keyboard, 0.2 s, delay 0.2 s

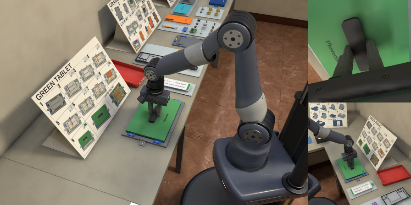R 3 858 864, 0 100 0, -94 0 34, 25. Camera 1673, 0 68 73, 100 0 0

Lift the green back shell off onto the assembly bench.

> r11 x25
